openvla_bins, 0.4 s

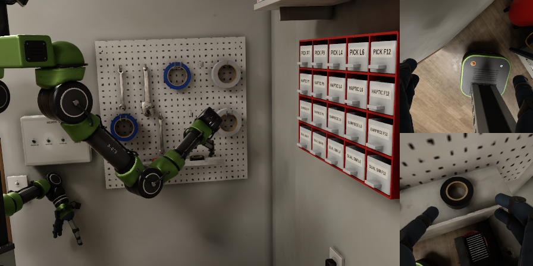R -4 78 1810, 14 54 83, 99 -7 -12, 78, tips 0 -48 146, 12 47 147, -12 47 147. L -545 434 1829, 7 97 22, 80 8 -60, 126, tips 0 75 145, 12 -74 147, -12 -74 147. Camera 1678, -4 -98 -18

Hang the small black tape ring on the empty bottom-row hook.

127 129 138 130 124 124 158 128 128 128 128 128 128 128 128 128 128 128 128 128 128 128 255 128 128 128 128 128 128 128 128 128
